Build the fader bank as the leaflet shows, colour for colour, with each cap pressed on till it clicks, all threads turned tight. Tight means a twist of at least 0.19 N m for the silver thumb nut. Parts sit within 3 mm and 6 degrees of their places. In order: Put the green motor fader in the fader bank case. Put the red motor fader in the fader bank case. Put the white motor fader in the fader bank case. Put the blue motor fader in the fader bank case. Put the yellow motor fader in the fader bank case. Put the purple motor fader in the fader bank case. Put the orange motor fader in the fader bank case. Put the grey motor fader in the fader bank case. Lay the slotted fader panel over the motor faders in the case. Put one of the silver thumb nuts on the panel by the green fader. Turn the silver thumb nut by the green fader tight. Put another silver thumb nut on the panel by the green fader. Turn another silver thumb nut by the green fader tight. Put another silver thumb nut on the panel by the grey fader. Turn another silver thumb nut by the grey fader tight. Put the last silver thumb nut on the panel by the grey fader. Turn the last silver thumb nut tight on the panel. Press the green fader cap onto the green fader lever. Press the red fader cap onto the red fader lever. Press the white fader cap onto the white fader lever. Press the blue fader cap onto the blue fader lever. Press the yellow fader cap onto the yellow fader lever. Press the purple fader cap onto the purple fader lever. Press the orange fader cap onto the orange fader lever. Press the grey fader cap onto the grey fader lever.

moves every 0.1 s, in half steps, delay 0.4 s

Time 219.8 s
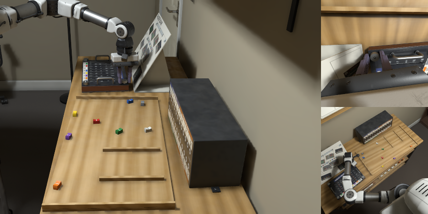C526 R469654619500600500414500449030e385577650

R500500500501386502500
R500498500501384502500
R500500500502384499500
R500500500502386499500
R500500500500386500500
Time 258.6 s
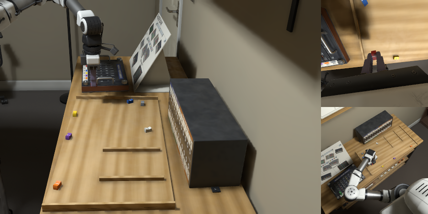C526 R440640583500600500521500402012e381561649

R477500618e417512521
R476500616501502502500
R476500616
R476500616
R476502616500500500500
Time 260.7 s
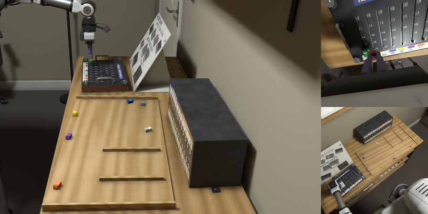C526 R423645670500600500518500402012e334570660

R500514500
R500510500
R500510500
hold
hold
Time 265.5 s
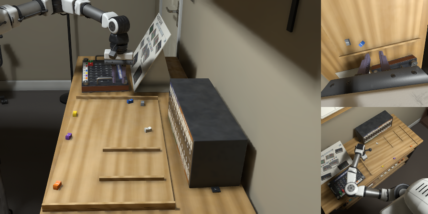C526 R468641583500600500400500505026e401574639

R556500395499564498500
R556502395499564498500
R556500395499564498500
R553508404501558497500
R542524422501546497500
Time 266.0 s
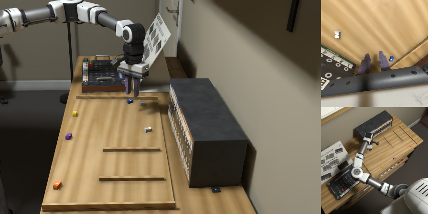C526 R484641554499600500421499561026e421578614

R529536450499530498500
R514542480
R503534498499502498500
R501516502
hold
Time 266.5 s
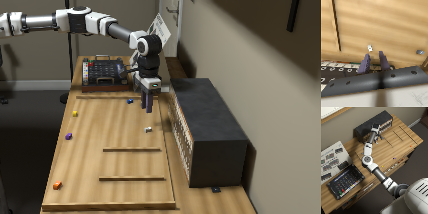C526 R497644528499600500462500592026e430583588

hold
R499512503500490500500
R498524504500480500500
R499532503500482500500
R501534502500490500500
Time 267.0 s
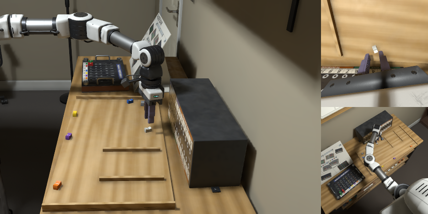C526 R498650527500600500465500594026e431585588

R500534500500496500500
R500530500
R500518500
hold
hold
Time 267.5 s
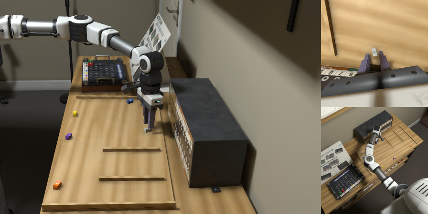C526 R498657528500600500454500589026e431589588

R500498500500500500474
hold
hold
hold
hold
hold
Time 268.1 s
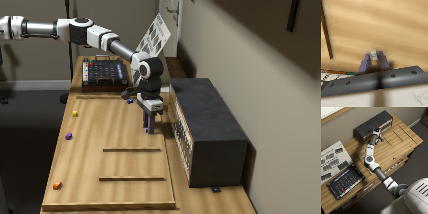C526 R498660528500600500454500589026e431590588

hold
hold
R498478501
R498452501500498500500
R496420509500494500500
R487404522500486500500
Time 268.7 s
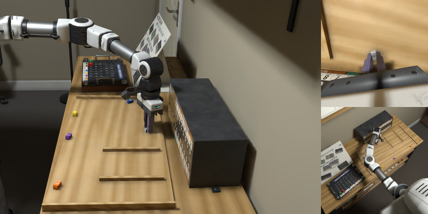C526 R498660528500600500454500589012e431590588

R470428555500466500500
R451466589501446502500
R442490606499436503500
R438498611501434502500
R438502611501434502500
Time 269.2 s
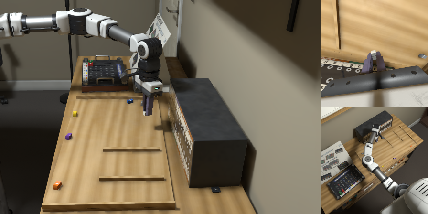C526 R494641534501600500442501582012e428579596

R438504611501432502500
R439502613498432501500
R439502613498432501500e417496591
R438502611501432502500
R438502608501432502500
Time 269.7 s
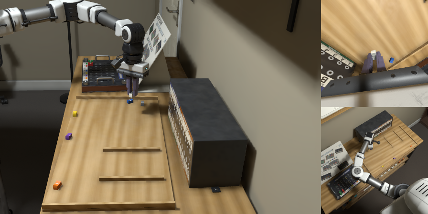C526 R478640563501600500406500533012e413575626

R439502610501434502500
R439502610499434503500
R439500610500434500500
R439500610500434500500
R439500610501434502500
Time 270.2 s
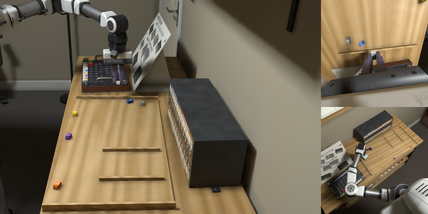C526 R461640594501600500405501470012e388572647

R439500610501434502500
R439500610500434500500
R438500608500434500500
R440500607501434502500
R441500609501434502500
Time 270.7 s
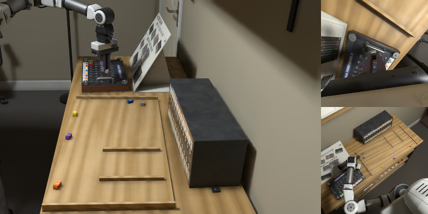C526 R445640624500600500441500419012e361569658

R444502605500436500500
R450504592500444500500e442504500
R467514561501464502500e468510500
R485526530501482502500
R496522509
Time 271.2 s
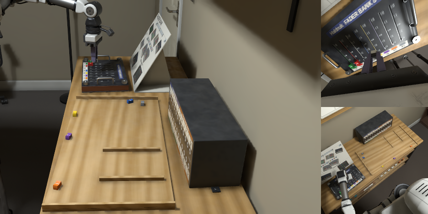C526 R428640654500600499500499400012e339567660

hold
hold
hold
R499516498
R499532498
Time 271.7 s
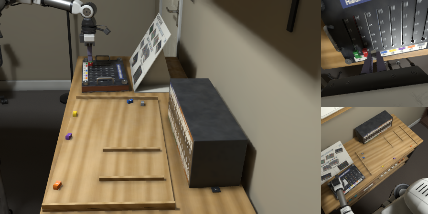C526 R424644662500600500518500402012e334570660

R499532498
R500524500
R502518499
R500514500
R500508500502500499500
hold
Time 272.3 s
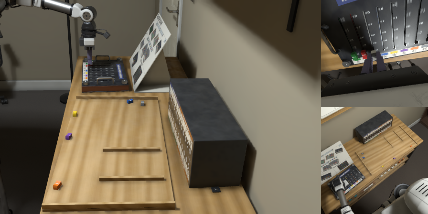C526 R423650662500600500518500402012e335573661

hold
hold
R500508500
R497514499
R497518499
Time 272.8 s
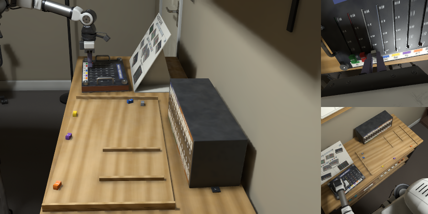C526 R423652662500600500518500402012e335573661

R497526499498500501500
hold
hold
R496516498
R497508499
R497500499
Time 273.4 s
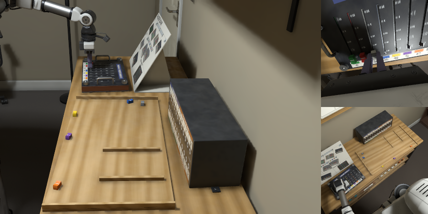C526 R423653662501600500518500402012e335574661

R497494499
R499492498
hold
hold
R497492499500500500510
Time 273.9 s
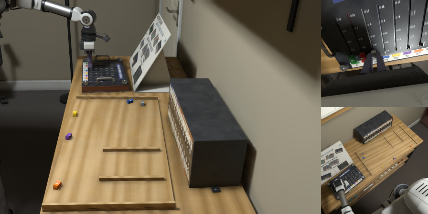C526 R423653662500600500518500402012e335574661

R497492499500500500508
hold
hold
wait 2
R502492499
R500470500
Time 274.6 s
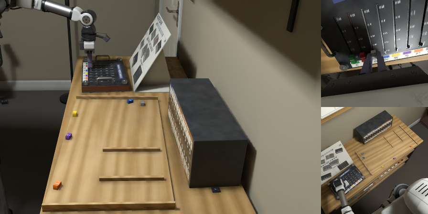C526 R423652662500600500518500402020e334573661

R510454485500498500506
R528450460500494500500
R546462433500490500500
R559482414500486500500
R565496406501484502500
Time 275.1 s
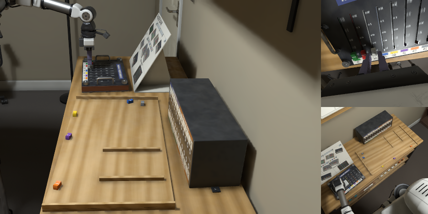C526 R424646661500600500518500402020e335570660

R568500402500482500500
R568500402500482500500
R566500403500484500500
R568500402500484500500
R568500402499484498500
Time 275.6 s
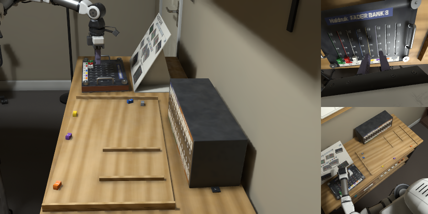C526 R440641638500600500531500405026e353565659

R568500402499484498500e591506465
R566500403500484500500e592512460
R566500403500484500500e590508452
R568500402499484498500
R561508411501486497500
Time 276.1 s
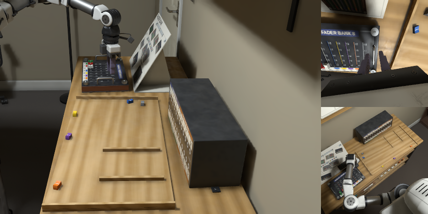C526 R458641611500600500546500411026e378565651

R550524427502488499500
R534538452500492500500
R516542479
R502534496
hold
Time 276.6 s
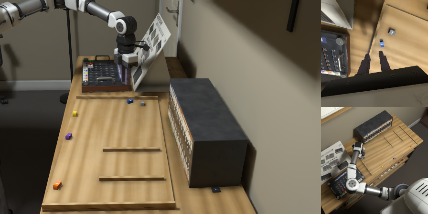C526 R475643586500600500558500418026e401568637

hold
R500500500
hold
R501508502
R501520502500502500500
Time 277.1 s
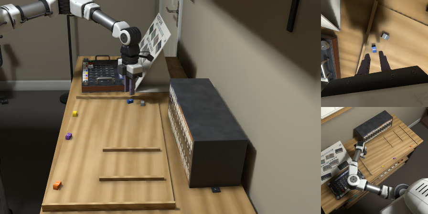C526 R477650584500600500559500419026e404572635

R503530501
R503532501500502500500
R501532502
R501530502
R500522500
hold
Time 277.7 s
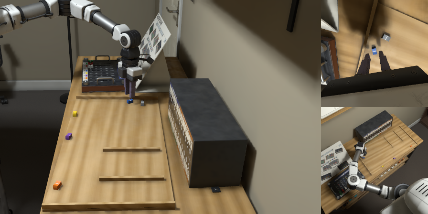C526 R477655584500600500558500419026e405575635

hold
R500498500500500500474
hold
hold
hold
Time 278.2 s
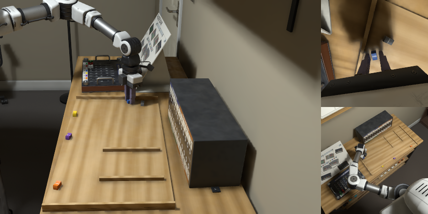C526 R477660584500600500558500418026e406577635

hold
hold
hold
hold
R500478500
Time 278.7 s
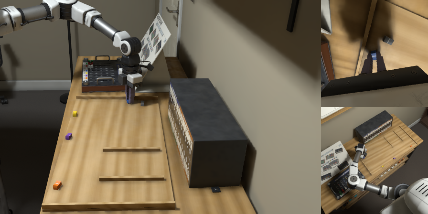C526 R477660584500600500558500418012e406577634

R499452503
R494420510500502500500
R482406525500504500500
R458428555500510500500
R436466584500516500500
R426490599498518501500
R425500602499518503500
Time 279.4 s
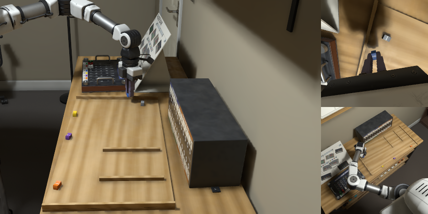C526 R476647586500600500557500418012e401569637

R425502602501518502500e400502552
R424500600500518500500
R423500601498518501500
R423502601499518503500
R425502602501518502500
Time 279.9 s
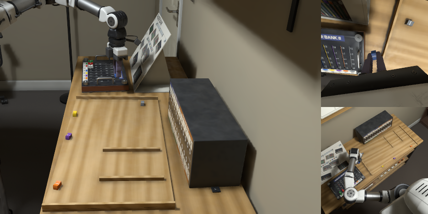C526 R458640610500600500544500410012e376565652

R426500599500518500500
R428500598500516500500
R434502590500516500500
R455516561501512502500
R476526530
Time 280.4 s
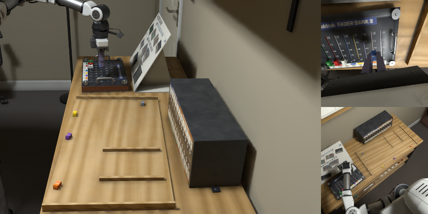C526 R438640637500600500528500404012e348566659

R493520511
R499508503500500500500
R500500500
hold
hold
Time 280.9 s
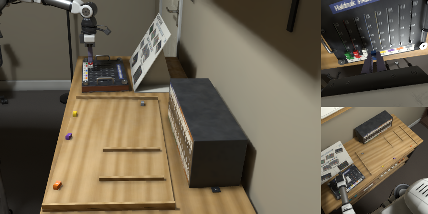C526 R425644654500600500518500402012e336568660

hold
R501518497
R501534497
R500534500
R500526500
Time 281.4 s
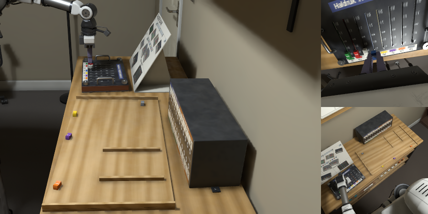C526 R425644654500600500518500402012e336568660

R500518500
R500514500
hold
hold
R500500500
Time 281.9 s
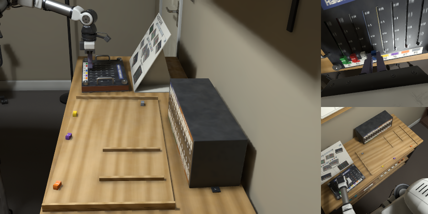C526 R425652654500600500518500402012e337572661

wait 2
R500508500
R499514498
R497520499
R497526499
R497526499
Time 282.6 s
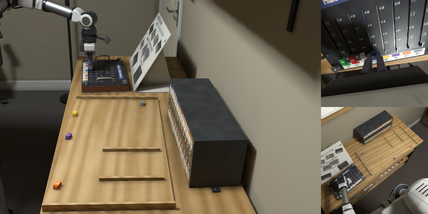C526 R425653654500600500518500402012e337573661

R497524499
R497516499
R497508499
R499500498
R499494498
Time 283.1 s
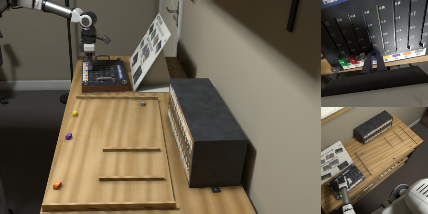C526 R425653654501600500518500402012e337573661

R499492498
hold
hold
R499494498500500500510
R499494498500500500508
hold
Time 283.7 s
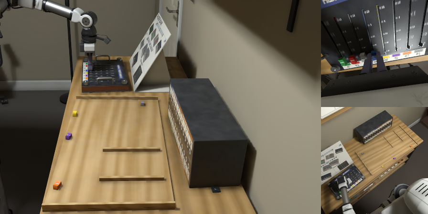C526 R425653654500600500518500402012e337572661

hold
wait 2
R500488500
R500466500
R500452481500510500506
R501450446500526500500
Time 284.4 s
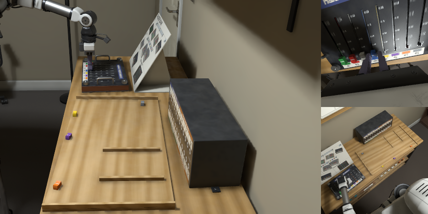C526 R425652654500600500518500402020e337572661

R501464411500540500500e508486498
R503484387500552500500
R503498375498558501500
R505500374498560501500
R503500375500558500500
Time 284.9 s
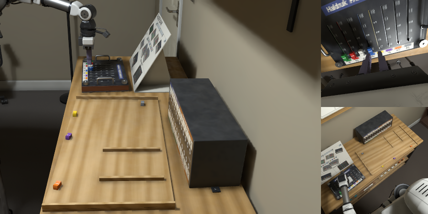C526 R425642646500600500505500400020e337566660

R502500373500558500500
R502500373498558501500
R503500375498558501500
R503500375500558500500
R505500374500558500500
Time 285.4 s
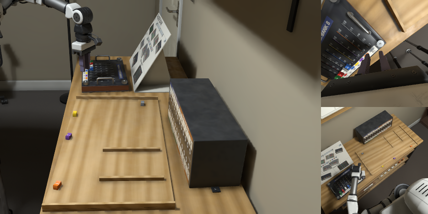C526 R426641612500600501452501412026e352566659

R504500372498558501500
R502500373498558501500
R502508385497554499500
R502522401497546499500
R502534432500532500500
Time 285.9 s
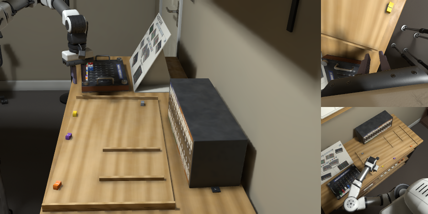C526 R427641577500600501413501451026e381566650

R501544469500514500500
R501536495
R501516502
hold
hold
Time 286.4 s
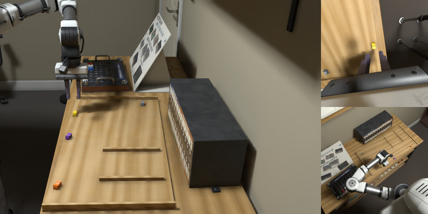C526 R427647552500600501400500490026e402570637

R500514500e503518501
R501528502500502500500e504522500
R503532501
R501532502
R501530502
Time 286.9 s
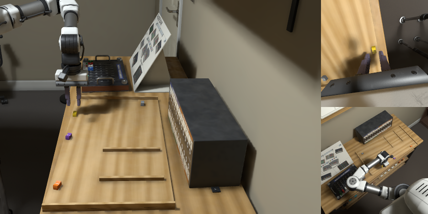C526 R427650552500600500400500490026e402573637

R500526500
R500516500
hold
hold
R500498500500500500474
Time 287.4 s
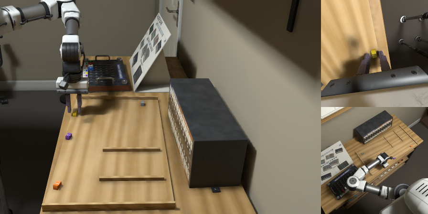C526 R427659552500600500400500491026e404577637

hold
hold
hold
hold
hold
hold
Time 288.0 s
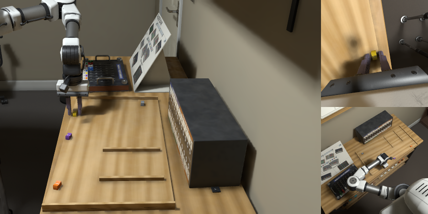C526 R427660552500600500400500491018e404578637

hold
R500480500
R500454500
R500424507500498500500
R501408521500490500500
R500428558500470500500
R499462596500450500500
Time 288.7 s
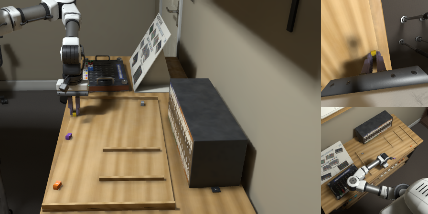C526 R427657552500600500400500491012e403575637

R497486618498442501500
R498498622501440502500
R499500621501438502500e396500545
R499500621500438500500e398500535
R499500621502438499500e404498526
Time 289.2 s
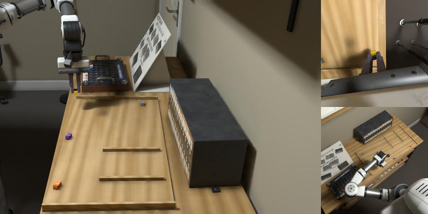C526 R427640568501600500406501465012e383566649

R498500622503438501500
R498502619501440502500
R498502619500440500500
R499500621502438499500
R499500621502438499500
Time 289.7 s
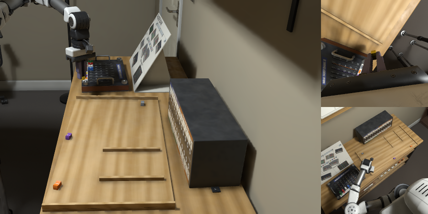C526 R427640601500600500442500419012e356565658

R499500612500442500500
R499502600500450500500
R500514567503468501500
R500526532503484501500
R501520509
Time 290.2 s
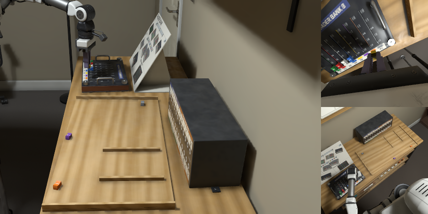C526 R427640634500600499496499400012e340565659

hold
hold
hold
R502518499
R499532498
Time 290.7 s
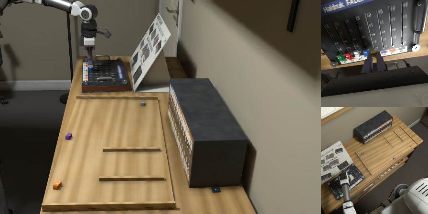C526 R427644647500600500518500402012e339567660

R499532498
R500526500
R500520500
R500514500
R500508500
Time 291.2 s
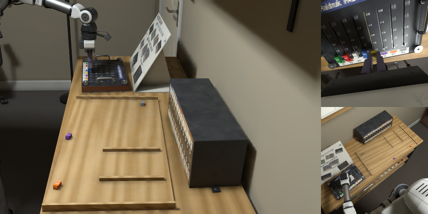C526 R426648646500600500518500402012e339569660

R500502500
hold
hold
hold
R500508500
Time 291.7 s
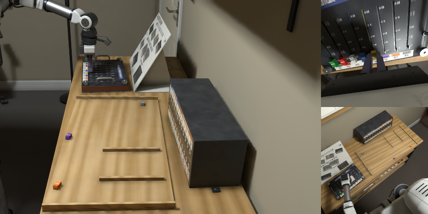C526 R426652646500600500518500402012e340571660

R499514498
R497520499
R497526499
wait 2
R497516499
R497508499
